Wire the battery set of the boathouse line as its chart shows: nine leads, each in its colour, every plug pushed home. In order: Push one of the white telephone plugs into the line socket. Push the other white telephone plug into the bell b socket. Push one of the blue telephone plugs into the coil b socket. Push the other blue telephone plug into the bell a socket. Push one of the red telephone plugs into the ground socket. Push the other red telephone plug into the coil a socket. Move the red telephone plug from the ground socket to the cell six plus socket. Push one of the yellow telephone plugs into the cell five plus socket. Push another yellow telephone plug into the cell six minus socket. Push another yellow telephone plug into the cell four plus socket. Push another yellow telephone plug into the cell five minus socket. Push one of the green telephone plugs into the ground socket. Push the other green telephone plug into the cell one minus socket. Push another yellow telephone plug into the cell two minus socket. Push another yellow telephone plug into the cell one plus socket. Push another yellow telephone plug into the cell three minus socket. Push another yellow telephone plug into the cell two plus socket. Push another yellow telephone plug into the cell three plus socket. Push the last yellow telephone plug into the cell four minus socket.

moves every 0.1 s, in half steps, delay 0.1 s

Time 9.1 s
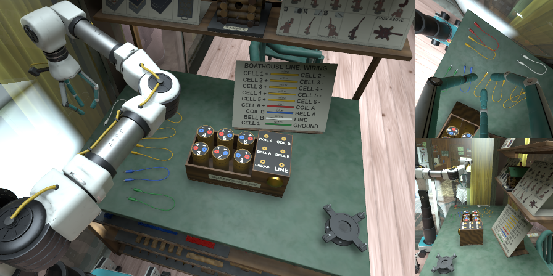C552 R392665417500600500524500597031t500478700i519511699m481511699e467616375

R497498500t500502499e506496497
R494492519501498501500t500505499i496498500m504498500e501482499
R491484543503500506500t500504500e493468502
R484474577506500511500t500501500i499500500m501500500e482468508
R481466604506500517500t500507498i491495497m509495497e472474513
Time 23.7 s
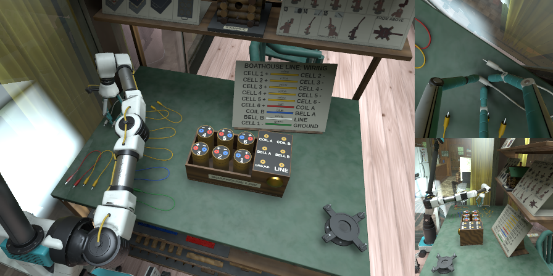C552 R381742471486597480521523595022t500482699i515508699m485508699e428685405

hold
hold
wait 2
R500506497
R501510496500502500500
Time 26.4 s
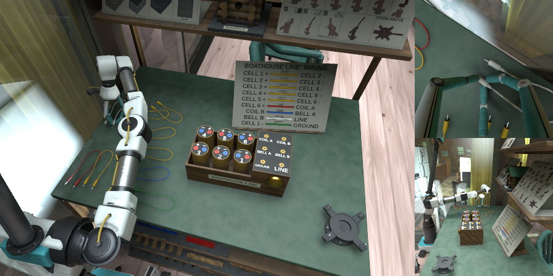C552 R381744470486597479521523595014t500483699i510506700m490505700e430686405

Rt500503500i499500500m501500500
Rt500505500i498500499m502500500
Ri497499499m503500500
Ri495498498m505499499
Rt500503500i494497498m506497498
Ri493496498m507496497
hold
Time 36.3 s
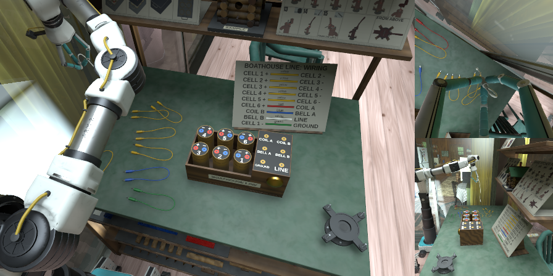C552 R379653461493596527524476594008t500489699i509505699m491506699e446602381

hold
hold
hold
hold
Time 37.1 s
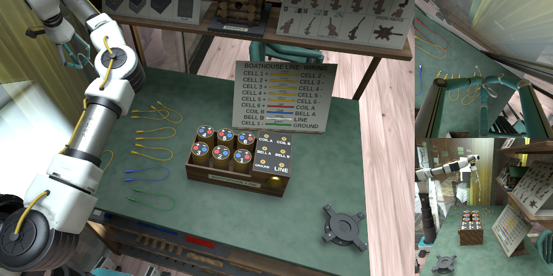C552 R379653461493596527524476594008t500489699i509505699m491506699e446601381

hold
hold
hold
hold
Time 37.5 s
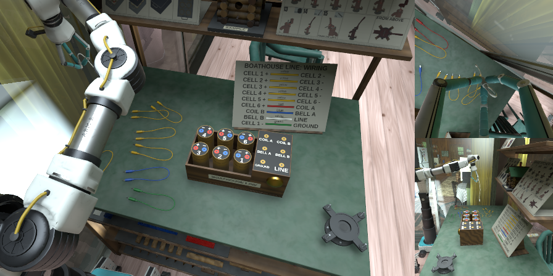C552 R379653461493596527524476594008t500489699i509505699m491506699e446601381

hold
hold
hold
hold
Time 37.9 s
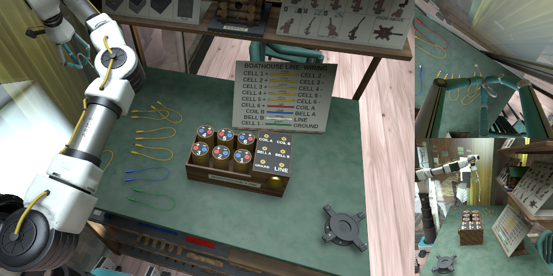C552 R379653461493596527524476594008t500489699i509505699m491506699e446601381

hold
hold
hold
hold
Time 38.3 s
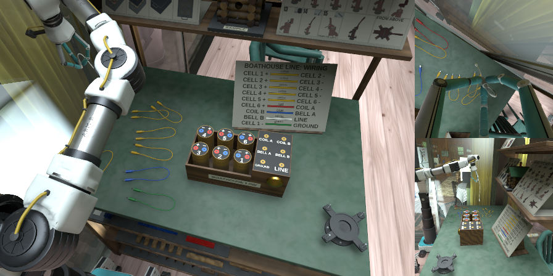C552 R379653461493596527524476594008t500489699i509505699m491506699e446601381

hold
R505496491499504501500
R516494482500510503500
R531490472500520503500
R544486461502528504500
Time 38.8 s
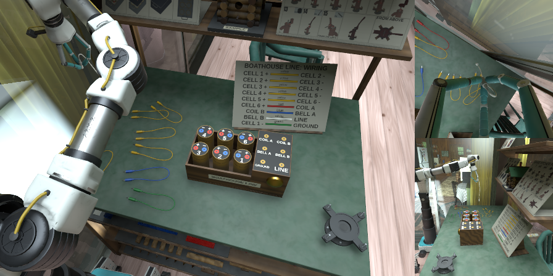C552 R381653460493596527527476593008t500489699i509505699m491506699e447601380

R559482451500536506500
R570478442499544507500
R586474430500552508500
R597472421500560508500
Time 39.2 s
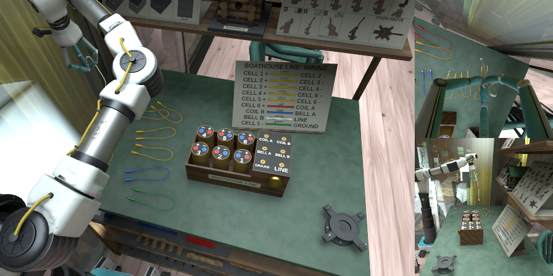C552 R391650452496596528547477585008t500489699i509505699m491506699e458600375

R612468410503568511500
R623464401503574514500
R631462395505580515500
R632462393505582515500
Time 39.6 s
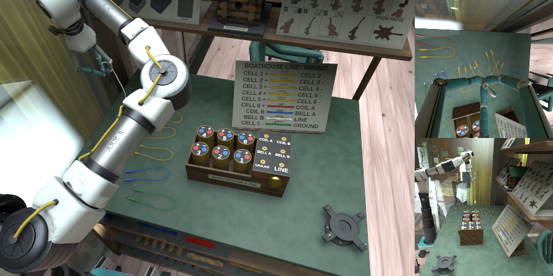C552 R411645438500595532577480560008t500489699i509505699m491506699e475598364

R631464392505582515500e598496386
R630466394506580517500e592502381
R631468392506580517500e586508376
R632470393506580517500e578514373
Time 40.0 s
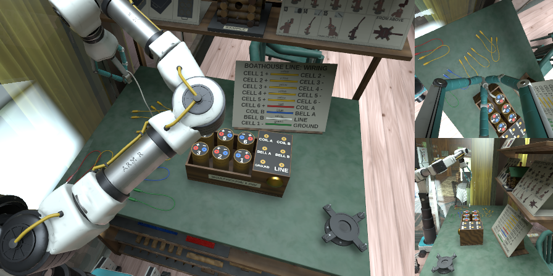C552 R434639421506594534598487518008t500489699i509505699m491506699e493597345

R632474393508580515500
R632478393506580514500
R632482393506582514500
R632486393506582514500
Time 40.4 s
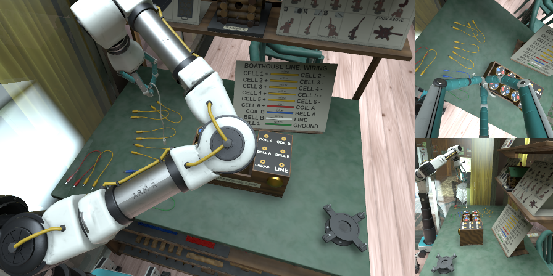C552 R457635403513593534596497472008t500489699i509505699m491506699e505600324

R633498396505582515500
R631508398504580517500
R629522401502580518500
R627532402501580520500
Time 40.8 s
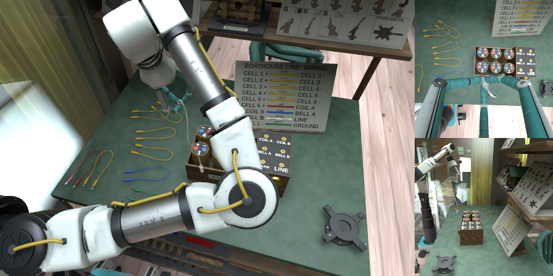C552 R480635386519594530572508431008t500489699i509505699m491506699e512608304

R624544405498582523500
R623554407497582524500
R618568412493580526500
R614578417490578526500
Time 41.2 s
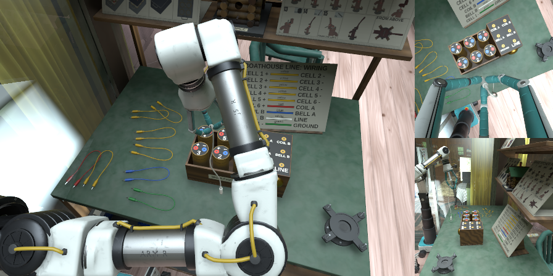C552 R502643370517596521532515406008t500489699i509505699m491506699e514618286

R601584425488572525500
R590586434487566523500
R577582443488558519500
R566574452488550516500
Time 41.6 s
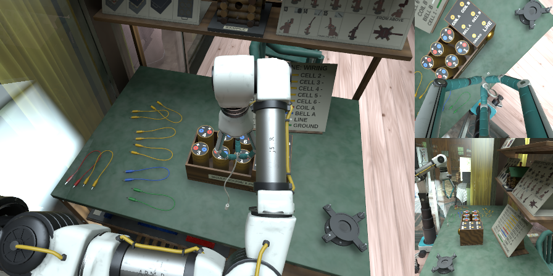C552 R519657357508599509489510401008t500489699i509505699m491506699e513626273

R553562459489540512500
R541554467491532510500
R530542476493524507500
R519532482496518504500
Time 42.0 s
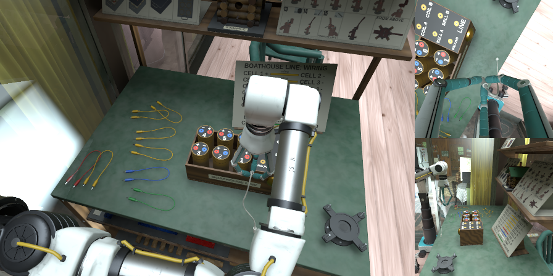C552 R528668350501600501466502406008t500489699i509505699m491506699e512628267

R509518490
Re500514503
hold
hold
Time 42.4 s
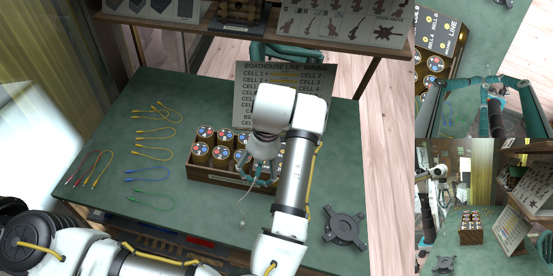C552 R530672348500600500460500408008t500489699i509505699m491506699e511629266

hold
hold
hold
hold
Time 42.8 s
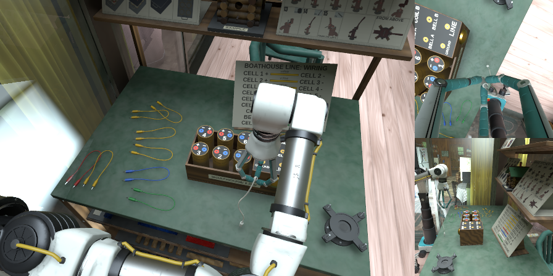C552 R530672348500600500461500408008t500489699i509505699m491506699e511630266

R496522499e497510497
R499546501
R506568508
R515576519
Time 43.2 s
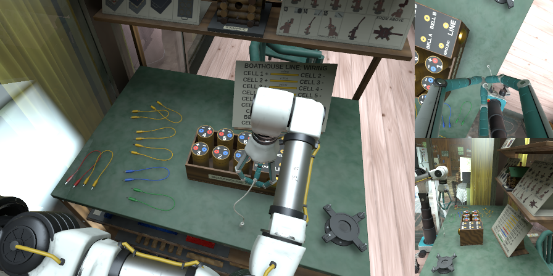C552 R530676348500600500461500408008t500489699i509505699m491506699e511631266

R524580530
R532578542499500501500
R546568556494500503500
R558554570487500505500
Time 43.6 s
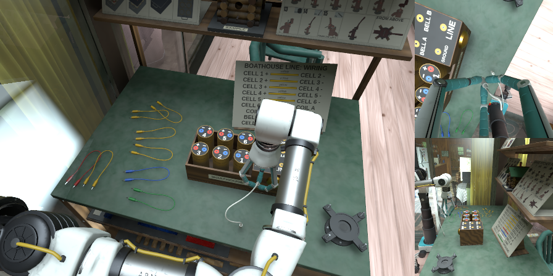C552 R534689354499600499461499408008t500489699i509505699m491506699e512630268

R572534584479500508500
R578518590472500510500
R573506586472500510500e494462700
R561500575473500508500
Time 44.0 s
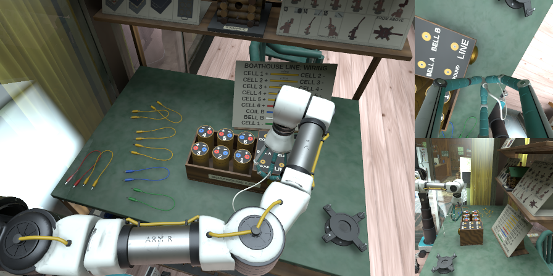C552 R546696367493599486461485409008t500489699i509505699m491506699e515624290

R555496564478500507500
R542496552485500505500
R532502542
R523504532496500499500
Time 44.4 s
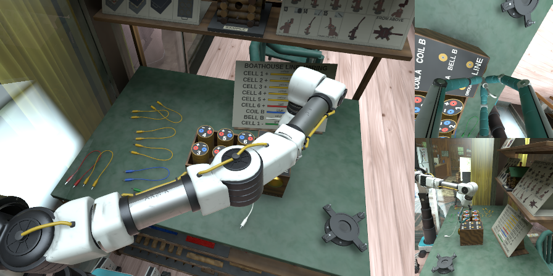C552 R556696377488596474462471412008t500489699i509505699m491506699e510621321

R519508523497500500500
R514504521499500499500
R503502514500498497500
R496496504
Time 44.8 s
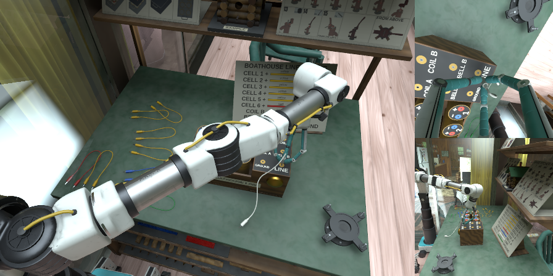C552 R560697382487595472462469413008t500489699i509505699m491506699e501625341

hold
hold
hold
hold
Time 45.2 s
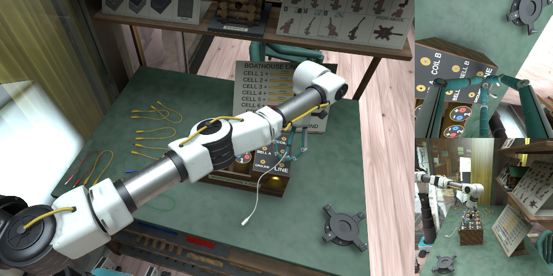C552 R561697383488595472463470412008t500489699i509505699m491506699e498627346

hold
hold
R487504491i487497496m516495494
R487510491t500502499i486497495m517495494
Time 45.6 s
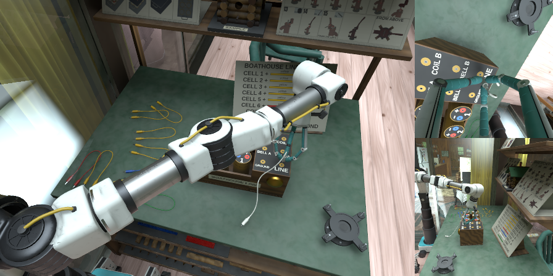C552 R561697383488595472463470412008t500489699i509505699m491506699e498627345

R485512489m516495494
R487512491m514496495
R487510494i486498496
R490510493
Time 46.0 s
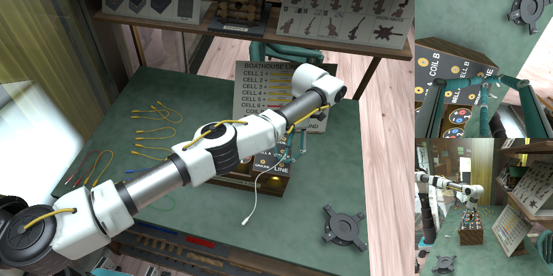C552 R560700382488595472463470412008t500489698i509505699m491505699e500626342

R488510495
R488508492i486497495m514497495
R490506491
hold
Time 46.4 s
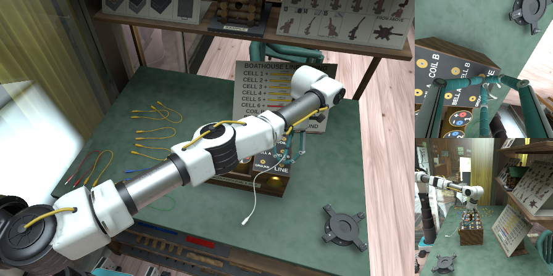C552 R560701383488595472463470412008t500489698i509505699m491506699e500628343

hold
hold
hold
R491506492i485497495m516495494
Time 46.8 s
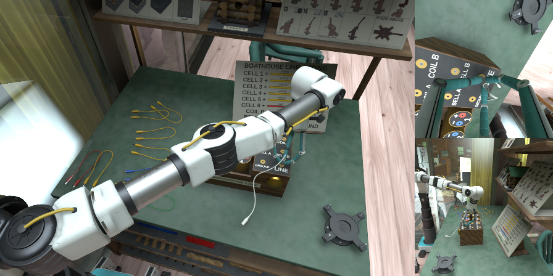C552 R560702382488595472463470412008t500489698i509505699m491506699e500628343

R491510492t500502500i484497494
R491512492
R490510493
hold
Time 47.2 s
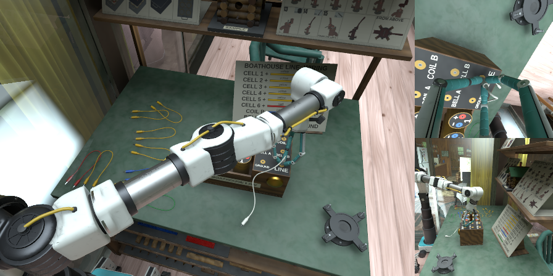C552 R560703382488595472463470412008t500490698i508505699m491506699e499629344

hold
R490504493499500499500t500504498i480494492m523492490e488520519
Rt500513495i471490487m531488485e488526516
Rt500515494i468488484m534486483
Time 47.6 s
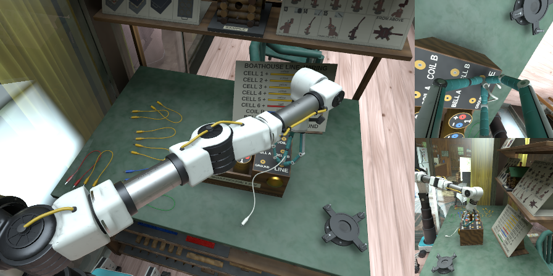C552 R560703382488595472463470412007t500490698i508505699m492506699e499629345

R490504493499500499500i467488484
Rm531486485
Ri468489485
hold
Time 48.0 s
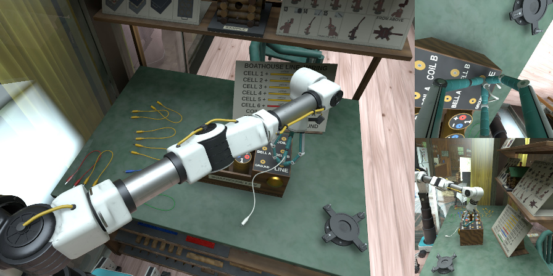C552 R560703382489595471462469413006t500492697i508506699m492507699e497632347

Rt500512496
hold
hold
R490506491t500506498i483494493m517493493
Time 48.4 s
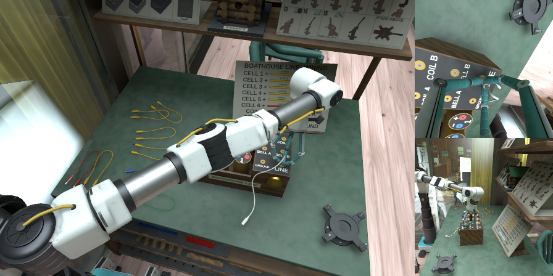C552 R560703382489595471462469413006t500492697i508506699m492507699e497632347

Rt500500499i500500501m500500501
Rt500499500i501500500m499500500
R491502492t500498500i501500500m499500500e505506491
R497494489504502496500t500498500i501501499m499500499
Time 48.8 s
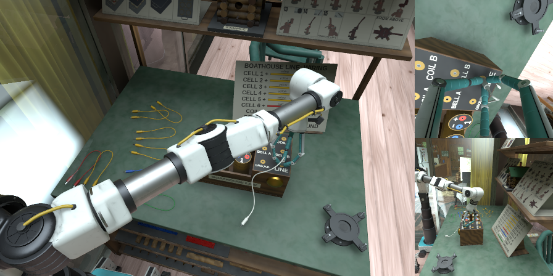C552 R560704382489595471463469413010t500491697i510507699m490508700e497632346

R492488488511500494500t500498500
R487486485518500492500i501501500
R485486487522500493500t500501500m501500499
R485488492521500495500m501500500
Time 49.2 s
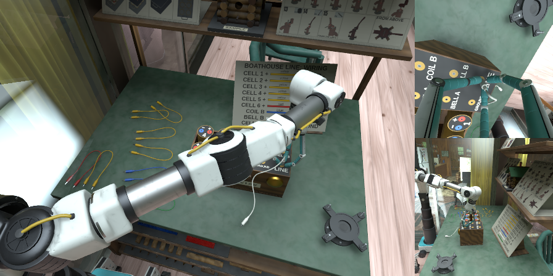C552 R561703381492597477461476411013t500488697i511508699m489508699e505623333

R487486496520500493500t500502500
R488486495520500493500t500502500
R488486492521500492500t500502500
R492486490520500493500e515512430
